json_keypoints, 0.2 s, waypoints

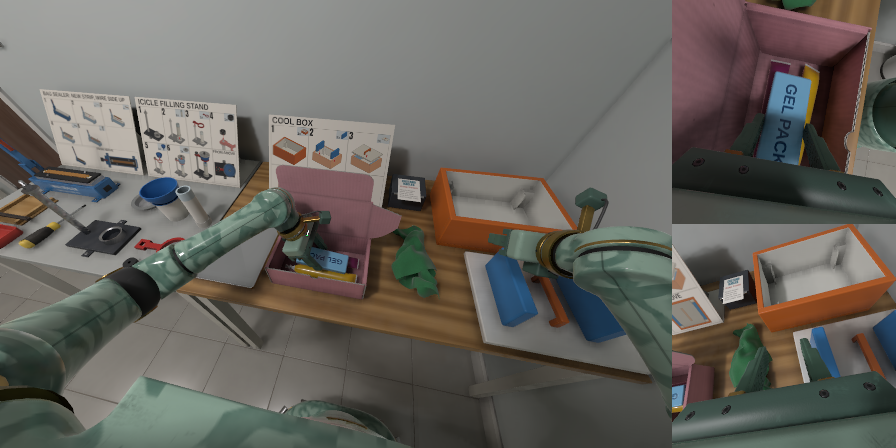R 496 -278 218, 71 1 -71, 0 -100 -1, 45. L 478 127 63, 7 -42 -90, -100 0 -8, 55. Base. Head 11 49. Camera 151 16 588, 65 13 -75, 20 -98 0
{"right": {"points": [410.7, -279.0, 302.4, 495.6, -246.1, 217.9, 495.7, -310.7, 217.5]}, "left": {"points": [469.5, 177.1, 171.7, 440.5, 126.6, 60.4, 515.1, 126.6, 66.1]}, "base": [0.0, 0.0, 0.000], "head": [0.199, 0.849]}

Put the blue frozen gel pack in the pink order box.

{"right": {"points": [411.0, -279.1, 302.2, 495.9, -246.2, 217.6, 496.0, -310.8, 217.2]}, "left": {"points": [469.2, 176.9, 164.3, 446.0, 127.6, 52.6, 510.1, 127.8, 57.7]}, "base": [0.0, 0.2, 0.000]}
